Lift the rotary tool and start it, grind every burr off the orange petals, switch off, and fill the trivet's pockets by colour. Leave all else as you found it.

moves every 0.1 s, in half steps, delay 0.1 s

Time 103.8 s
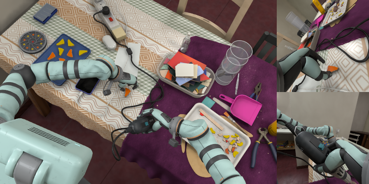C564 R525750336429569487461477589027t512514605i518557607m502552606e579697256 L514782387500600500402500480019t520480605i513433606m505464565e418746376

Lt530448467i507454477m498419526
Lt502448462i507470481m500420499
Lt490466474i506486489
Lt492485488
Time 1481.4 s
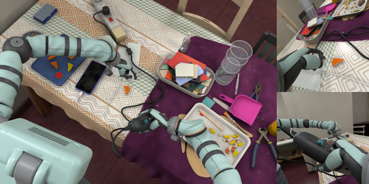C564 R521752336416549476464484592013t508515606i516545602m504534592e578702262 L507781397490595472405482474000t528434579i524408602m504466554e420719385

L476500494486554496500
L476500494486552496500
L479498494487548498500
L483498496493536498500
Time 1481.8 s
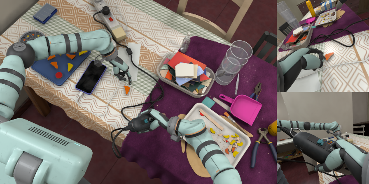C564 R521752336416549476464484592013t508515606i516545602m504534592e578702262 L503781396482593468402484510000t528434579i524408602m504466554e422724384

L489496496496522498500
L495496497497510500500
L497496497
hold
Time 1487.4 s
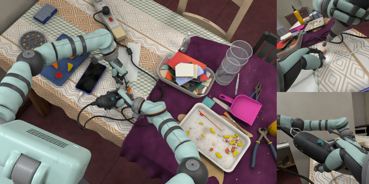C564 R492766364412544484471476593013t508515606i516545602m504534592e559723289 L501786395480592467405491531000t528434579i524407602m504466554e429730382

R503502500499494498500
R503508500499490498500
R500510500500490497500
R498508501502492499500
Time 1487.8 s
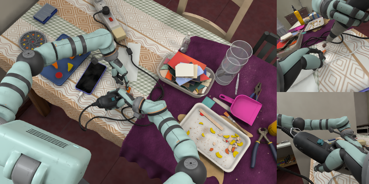C564 R492767364413544480467476591013t508515606i516545602m504534592e558724290 L501786395480592467405490531000t528434579i524407602m504466554e429730382

R498504501 Li489515503
R498500501
R498498501499500498500
R498498501 Li489516503
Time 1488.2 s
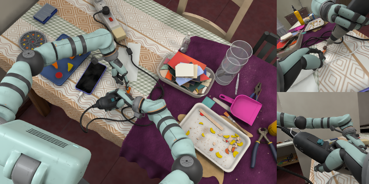C564 R492769364413545478464476590013t508515606i516545602m504534592e556725292 L501786395480592467405491531000t528434579i524407602m504466554e429730382

hold
hold
R500496500
hold
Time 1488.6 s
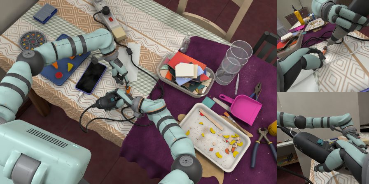C564 R492769364414545477464476590013t508515606i516545602m504534592e556725292 L502786395480592467405491530000t528434579i523408602m504466554e429729382

hold
R501496502500498500500 Li491516504
R501496502500496500500
hold
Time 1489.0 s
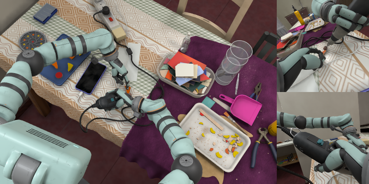C564 R492769364414545477463476590013t508515606i516545602m504534592e555725292 L502786395480592467405491530000t528434579i523408602m504466554e429729382

R500498500 Li493515503
R500498497
R500498497 Li493514503
Li494513503
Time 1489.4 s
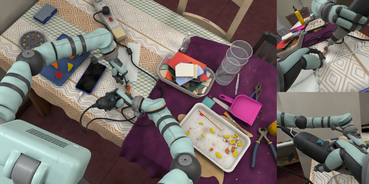C564 R492769364414545476462476590013t509515606i516545602m504534592e555725292 L502786396481592466405491530000t528434579i522409602m504466554e428729382

R499498498
Li494512503
Li495512503
R502496499
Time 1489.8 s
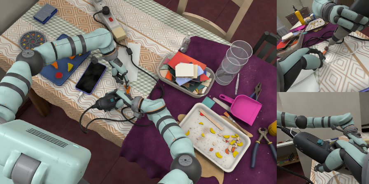C564 R491770364414545476462476590013t508515606i516545602m504534592e555725292 L501786396481592466405491530000t528434579i522409602m504466554e428729382

Li495511503
R500496497 Li495511503
L493520495i495511503
Li496511503
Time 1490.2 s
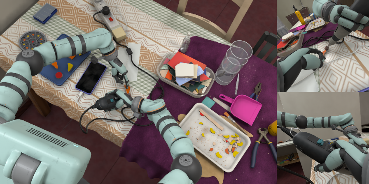C564 R491770363414545476462476589013t508515606i516545602m504534592e555725292 L501786396481592466405491529000t528434579i523409602m504466554e428729382

R500496500
hold
R500496497 Li496510503
hold
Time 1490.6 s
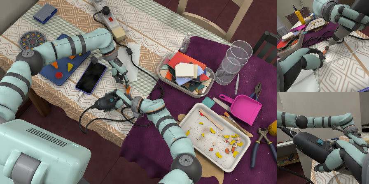C564 R491770364414545476462476590013t508515606i516545602m504534592e555725292 L501786396481592466405491529000t528434579i523409602m504466554e428729382

hold
hold
Li496510503
hold
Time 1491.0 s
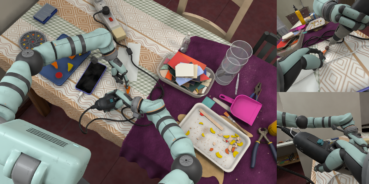C564 R491770363414545476462476590013t508515606i516545602m504534592e556725292 L501786396481592466405491529000t528434579i523408602m504466554e428729382

hold
Li496510503
hold
hold
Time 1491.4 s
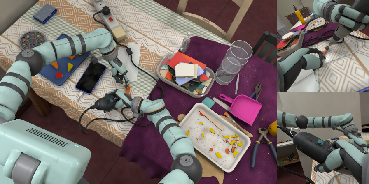C564 R491770363414545476462476590013t508515606i516545602m504534592e556725292 L501786396481592466405491529000t528434579i524408602m504466554e428729382

hold
hold
hold
hold
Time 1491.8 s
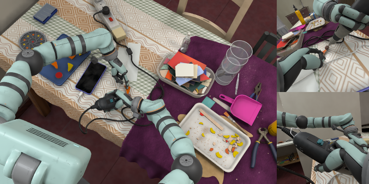C564 R491770363414545476462476590013t509515606i516545602m504534592e556725292 L501786396481592466405490529000t528434579i524408602m504466554e428729382

hold
hold
hold
hold
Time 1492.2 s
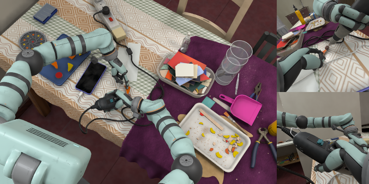C564 R491770363414545476462476590013t509515606i516545602m504534592e556725292 L501786396481592466405490529000t528434579i524408602m504466554e428729382

hold
Li495510502
R503496500
hold
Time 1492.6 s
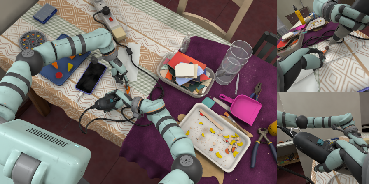C564 R491770363414545476462476590013t509515606i516545602m504534592e556725292 L501786396481592466405490529000t528434579i524408602m504466554e428729382

Li495511503
hold
hold
hold
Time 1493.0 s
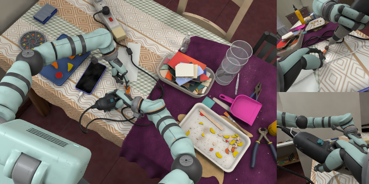C564 R491770363414545476462476590013t509515606i516545602m504534592e556725292 L501786396480592467405490529000t528434579i524408601m504466554e428729382

Li495512504
hold
hold
Li495511504
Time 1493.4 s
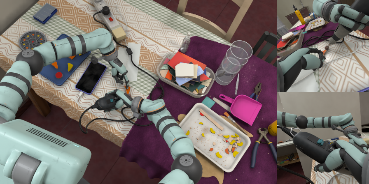C564 R491770363414545476462476590013t509515606i516545602m504534592e556725292 L501786396480592466405490529000t528434579i524408602m504466554e428729382

hold
hold
Li495510503
Li495511503
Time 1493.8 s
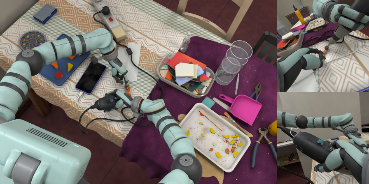C564 R491770363414545476462476590013t509515606i516545602m504534592e556725292 L501786396480592466405490529000t528434579i525408602m504466554e428729382

R503496500500496500500t504515499i501489497
R504496499i501490498
R503496497500496500500i501490499 Li494510502
R503496497502496499500i500488497 Li494509502
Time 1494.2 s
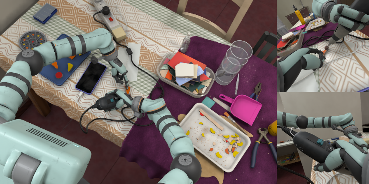C564 R492770363414545474461476589014t511515606i518548604m504534592e555725292 L501786396480592466405490529000t528434579i525408602m504466554e428729382

R503496497502496499500t501515499i498485494 Li494510502
Rt499515499i497483493
hold
R500496500 Li494511503
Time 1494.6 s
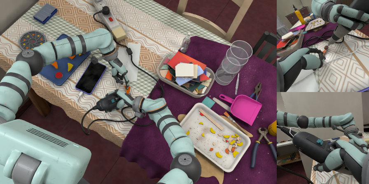C564 R492770363415545473460476588014t509514606i520548605m504534592e555725292 L501786396480592466405490529000t528434579i525407601m504466554e428729382

hold
Li494510504
hold
Li493511504
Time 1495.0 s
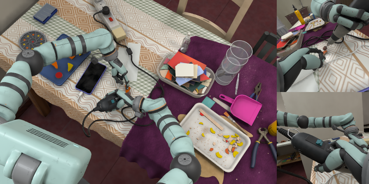C564 R492770363415545473459476588014t508514606i521547604m504534592e555725293 L501786396480592467405490530000t528434579i525407601m504466554e428729382

hold
Li493511503
hold
R501496502 Li492511503
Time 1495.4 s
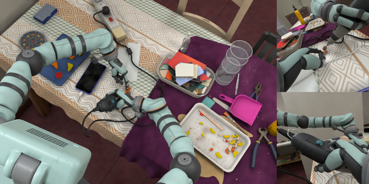C564 R492770363415545473459476588014t508514606i521547604m504534592e555725293 L501786396480592467405490530000t528434579i525407602m504466554e428729382

Li492512503
hold
hold
hold
